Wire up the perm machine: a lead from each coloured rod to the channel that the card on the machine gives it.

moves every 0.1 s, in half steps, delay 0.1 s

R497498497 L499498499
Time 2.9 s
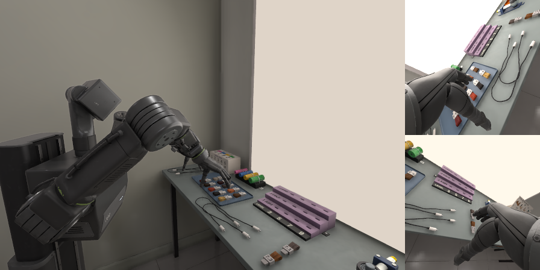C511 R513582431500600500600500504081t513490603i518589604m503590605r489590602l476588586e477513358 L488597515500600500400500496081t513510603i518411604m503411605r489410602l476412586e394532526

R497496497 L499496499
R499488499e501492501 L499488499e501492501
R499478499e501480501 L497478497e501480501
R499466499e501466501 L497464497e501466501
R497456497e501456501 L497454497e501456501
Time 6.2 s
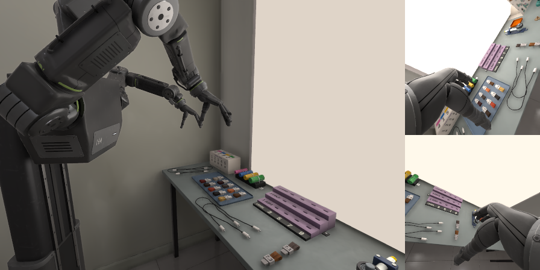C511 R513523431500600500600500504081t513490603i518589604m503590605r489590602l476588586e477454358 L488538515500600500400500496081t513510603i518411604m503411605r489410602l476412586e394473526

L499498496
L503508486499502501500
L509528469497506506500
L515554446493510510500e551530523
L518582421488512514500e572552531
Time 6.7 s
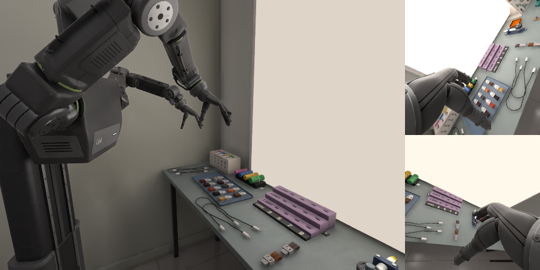C511 R513523431500600500600500504081t513490603i518589604m503590605r489590602l476588586e477454358 L489540513499600499400499497081t513510603i518411604m503411605r489410602l476412586e396474527

L516604398481512518500e584576535
L509622377477510519500e590608535
L497630361470504518500e580638528
R497498497 L483634353463496516500
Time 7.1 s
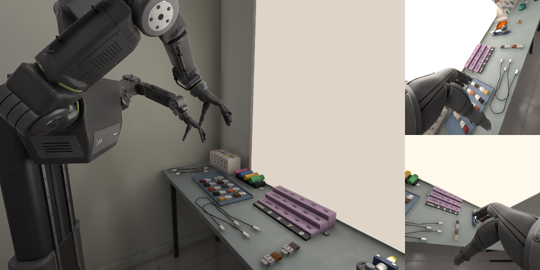C511 R514523431500600500600500504081t513490603i518589604m503590605r489590602l476588586e477454358 L492556498488599491401489505081t513510603i518411604m503411605r489410602l476412586e409485533

L468630352457484516500e533684499
L456620362454470516500e497692480
L445608380454454516500e455692460
L438596407457440516500e416680439
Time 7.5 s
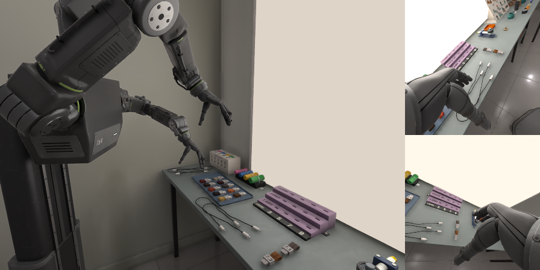C511 R514523431500600500600500504081t513490603i518589604m503590605r489590602l476588586e477454358 L488579472480592467402479502081t513510603i518411604m503410605r489410602l476412586e417515534

L433588437463430519500e385658422
L428580469470422521500e366626410
L425574497478418524500e357590404
L422566517485420522500e363558404
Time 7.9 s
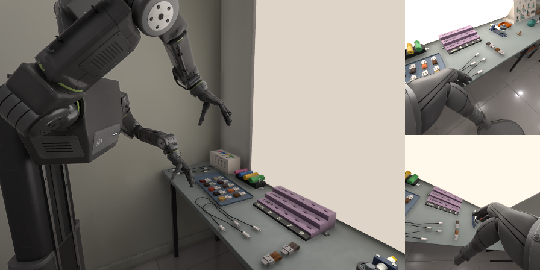C511 R513523431500600500600500504081t513490603i518589604m503590605r489590602l476588586e477454358 L478594459489580441410466472081t513510603i518411604m503410605r489410602l476412586e400543522

L422556528493428524500e376534412
L429546533497440520500e398516423
L442534529501454516500
L460522519501472510500
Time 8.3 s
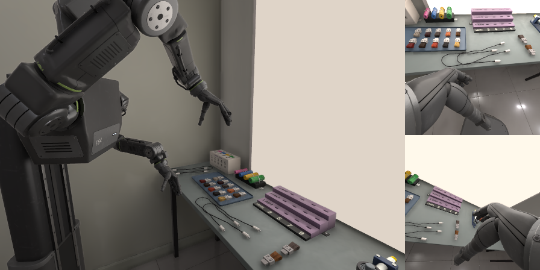C511 R513523431500600500600500504081t513490603i518589604m503590605r489590602l476588586e477454358 L466604463507575434435453440081t513510603i518411604m503410605r489410602l476412586e378550507

hold
L493502501500496503500
hold
hold
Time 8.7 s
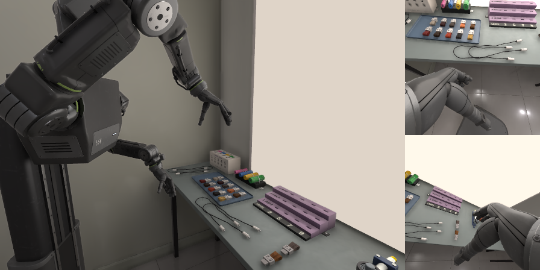C511 R513523431500600500600500504081t513490603i518589604m503590605r489590602l476588586e477454359 L461607466512575435446450432081t513510603i518411604m503410605r489410602l476412586e372550503

hold
hold
hold
L497498497
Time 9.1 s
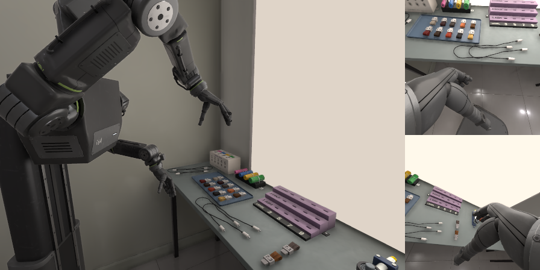C511 R513523431500600500600500504081t513490603i518589604m503590605r489590602l476588586e477454358 L461607466511575435446450432081t513510603i518411604m503410605r489410602l476412586e372550503

L496498496
hold
hold
hold
hold
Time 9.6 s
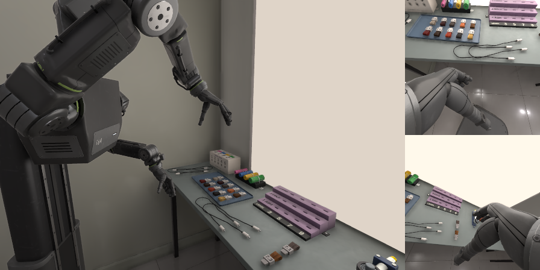C511 R513523431500600500600500504081t513490603i518589604m503590605r489590602l476588586e477454358 L461607466511575435446450432081t513510603i518411604m503410605r489410602l476412586e372550503

R496500499 L499498499
R493506501504500504500
R482516507510500513500
R469530511518502524500
R453542518525502537500
R439550526535504550500
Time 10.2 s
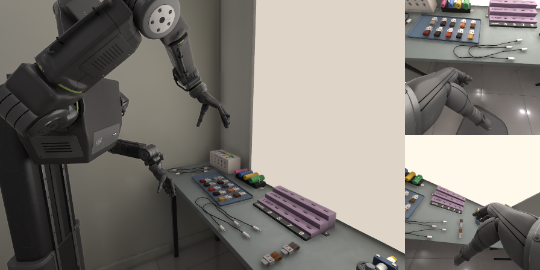C511 R511525432494600505600506504081t513490603i518589604m503590605r489590602l476588586e478456357 L461607466511575435446450432081t513510603i518411604m503410605r489410602l476412586e372550503

R425552531543508562500e549578461
R413546537548512573500e552594453
R406536538555518583500e550610446
R403520538559524593500e546628439
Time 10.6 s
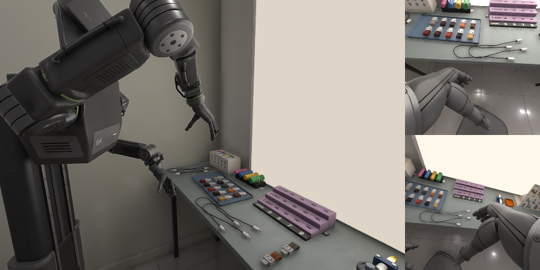C511 R499534438463589527593537505081t513490603i518589604m503590605r489590602l476588586e486467352 L461607466511575435446450432081t513510603i518411604m503410605r489410602l476412586e372550503

R410502534563532603500e536644431
R425482526565538610500e524660427
R447468515565546618500e506670419
R476458498563552623500e486676413
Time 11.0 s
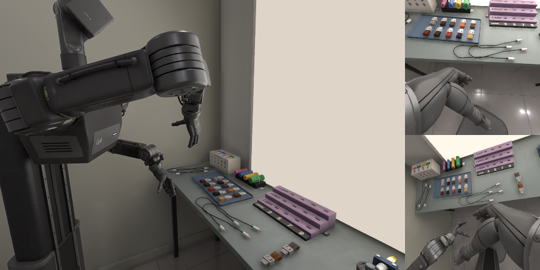C511 R482534446432542560560579513081t513490603i518589604m503590605r489590602l476588586e492489341 L461607466511575435446450432081t513510603i518411604m503410605r489410602l476412586e372550503

R507460479560560628500e463678410
R540470458554566631500e439674409
R566492436549570634500
R586520414542572635500
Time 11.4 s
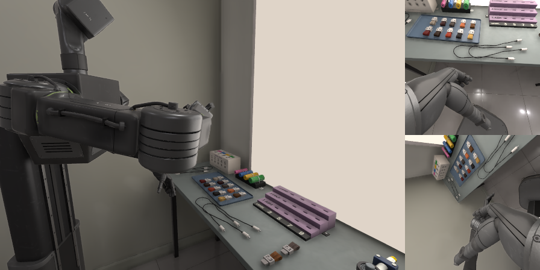C511 R482525445453470583502594535081t513490603i518589604m503590605r489590602l476588586e488518327 L461607466511575435446450432081t513510603i518411604m503410605r489410602l476412586e372550503

R595552391536574635500
R594586373529576633500
R581616360522576629500
R562642351515574625500
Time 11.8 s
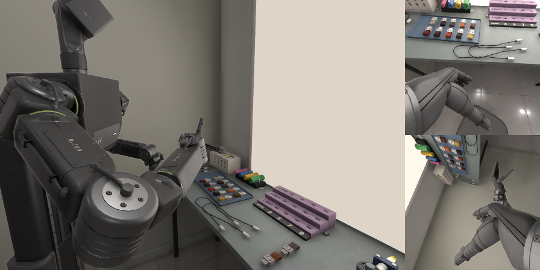C511 R500530429527443577458565563081t513490603i518589604m503590605r489590602l476588586e470541311 L461607466511575435446450432081t513510603i518411604m503410605r489410602l476412586e372550503

R535658346509570619500
R508666345504566613500
R481664348498562605500
R456656356494558598500
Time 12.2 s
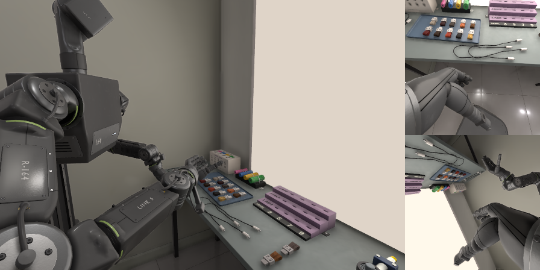C511 R510556403584480550456527585081t513490603i518589604m503590605r489590602l476588586e446549298 L461607465511575435446450432081t513510603i518411604m503410605r489410602l476412586e372550503

R438644367492552589500e400472452
R426628380490546582500e414466458
R420612394489540575500e430462465
R419592408488534565500
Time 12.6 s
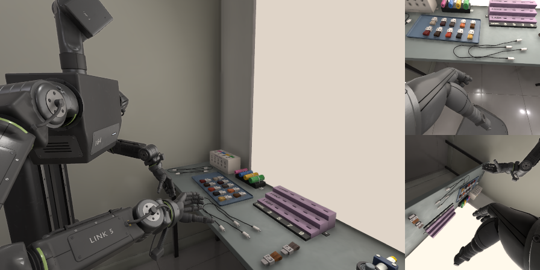C511 R502583379593530522474511596081t513490603i518589604m503590605r489590602l476588586e428544289 L461607465511575435446450432081t513510603i518411604m503410605r489410602l476412586e372550503

R425574422489528555500
R433558437489524544500
R446542452491518534500e478474485
R460528467494512525500e483484491
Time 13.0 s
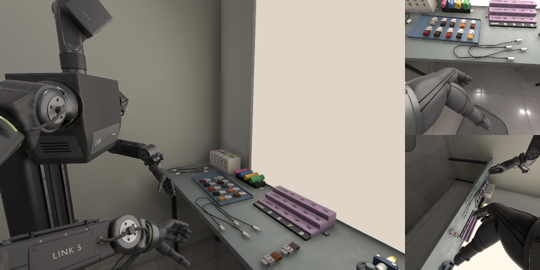C511 R489598364579561503488510599081t513490603i518589604m503590605r489590602l476588586e420537284 L461607465511575435446450432081t513510603i518411604m503410605r489410602l476412586e372550503

R475516483496506515500e492490494
R489506491
hold
R499500499
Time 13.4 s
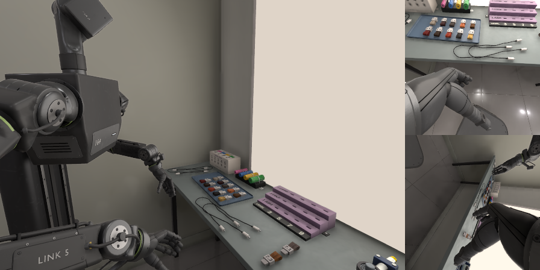C511 R483602360572570497492512599081t513490603i518589604m503590605r489590602l476588586e418535283 L460607465511575435446450432081t513510603i518411604m503410605r489410602l476412586e372550503

hold
hold
hold
B502502503
B507506510
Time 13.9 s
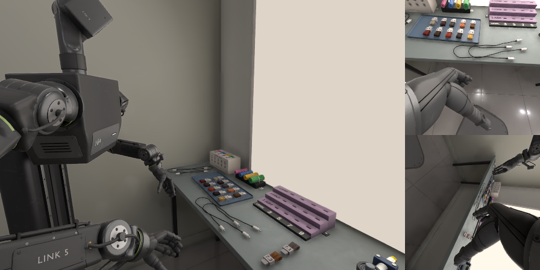C511 R483602359572570497492513599081t513490603i518589604m503590605r489590602l476588586e418535283 L461607465511575435446450432081t513510603i518411604m503410605r489410602l476412586e372550503

B514512520
L504502504 B521518529
B527524538
B532529547
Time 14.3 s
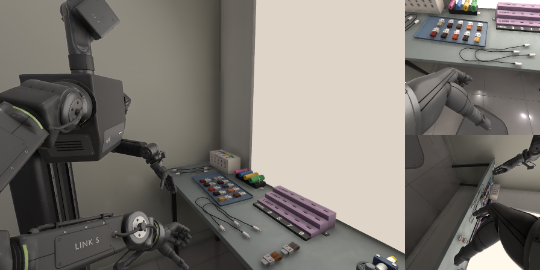C511 R492602370572569502485512598081t513490603i518589604m503590605r489590602l476588586e429535289 L462606475516576436450450429081t513510603i518411604m503410605r489410602l476412586e372550506

B537534555
B541539561
B545543567
L500500504500500500500 B547546572
